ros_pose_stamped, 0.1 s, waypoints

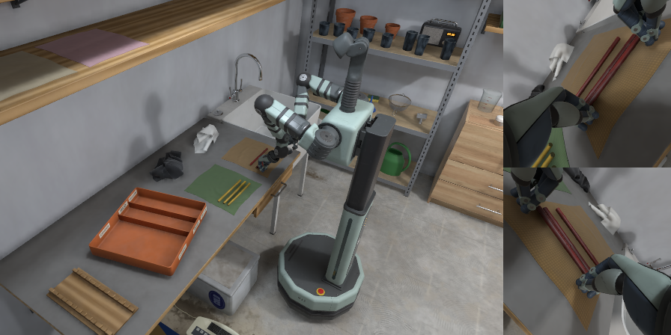R 388 -75 872, 3 2 -100, 99 12 4, 0, tips 11 40 104, 19 41 105, 2 40 105, -10 38 102. L 390 88 872, 2 -2 -100, -99 13 -2, 0, tips 12 -44 103, 20 -39 105, 2 -41 106, -11 -38 103. Base. Camera -305 1377 2039, 41 -67 -62, -84 -54 3
right_pose: {position: {x: 0.3879, y: -0.0754, z: 0.8720}, orientation: {x: 0.662, y: 0.749, z: 0.018, w: 0.007}}
right_gripper: {position: 0.0000}
right_thumb: {thumb_x: 0.0110, thumb_y: 0.0403, thumb_z: 0.1043}
right_index: {index_x: 0.0188, index_y: 0.0413, index_z: 0.1052}
right_middle: {middle_x: 0.0021, middle_y: 0.0397, middle_z: 0.1053}
right_ring: {ring_x: -0.0104, ring_y: 0.0383, ring_z: 0.1022}
left_pose: {position: {x: 0.3900, y: 0.0878, z: 0.8715}, orientation: {x: -0.657, y: 0.753, z: -0.015, w: 0.000}}
left_gripper: {position: 0.0000}
left_thumb: {thumb_x: 0.0117, thumb_y: -0.0436, thumb_z: 0.1033}
left_index: {index_x: 0.0196, index_y: -0.0394, index_z: 0.1046}
left_middle: {middle_x: 0.0025, middle_y: -0.0414, middle_z: 0.1056}
left_ring: {ring_x: -0.0108, ring_y: -0.0380, ring_z: 0.1026}
base: {forward: 0.0000, left: 0.0000, turn_left: 0.000}

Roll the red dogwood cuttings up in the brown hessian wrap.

right_pose: {position: {x: 0.3893, y: -0.0756, z: 0.8749}, orientation: {x: 0.666, y: 0.745, z: 0.021, w: 0.004}}
right_thumb: {thumb_x: 0.0160, thumb_y: 0.0633, thumb_z: 0.0943}
right_index: {index_x: 0.0161, index_y: 0.0291, index_z: 0.0998}
right_middle: {middle_x: 0.0039, middle_y: 0.0328, middle_z: 0.1017}
right_ring: {ring_x: -0.0104, ring_y: 0.0387, ring_z: 0.1021}
left_pose: {position: {x: 0.3908, y: 0.0880, z: 0.8752}, orientation: {x: -0.659, y: 0.752, z: -0.015, w: -0.007}}
left_thumb: {thumb_x: 0.0129, thumb_y: -0.0402, thumb_z: 0.1045}
left_index: {index_x: 0.0177, index_y: -0.0414, index_z: 0.1055}
left_middle: {middle_x: 0.0033, middle_y: -0.0416, middle_z: 0.1057}
left_ring: {ring_x: -0.0108, ring_y: -0.0400, ring_z: 0.1026}
base: {forward: -0.0003, left: 0.0006, turn_left: 0.000}
